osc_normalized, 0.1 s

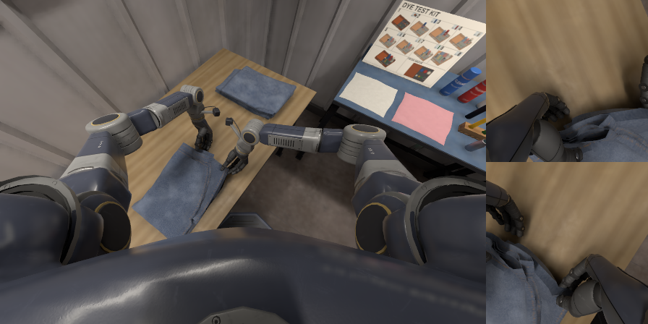R 357 79 885, -52 67 -53, 45 -32 -84, 6, tips 16 32 126, 22 53 126, 4 53 128, -12 47 122, -28 49 109. L 466 192 869, -77 24 -58, -49 34 80, 63, tips 15 -8 124, 21 -86 126, 4 -86 125, -12 -86 122, -27 -88 109. Base. Head 0 66. Camera 95 1 1537, 41 0 -91, 0 -100 0

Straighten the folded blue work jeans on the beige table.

[-0.001, 0.001, 0.024, -0.014, -0.018, 0.000, 1.00, 0.000, 0.000, 0.000, 0.000, 0.000, 0.000, 0.000, 0.000, 0.000, 0.000, 0.000, 0.000, 0.000, 0.000, 0.000, 0.004, -0.001, 0.000, -0.005, -0.005, -0.001, -0.30, 0.000, 0.000, 0.000, 0.000, 0.000, 0.000, 0.000, 0.000, 0.000, 0.000, 0.000, 0.000, 0.000, 0.000, 0.000, 0.000, 0.000, 0.000, 0.000, 0.000]
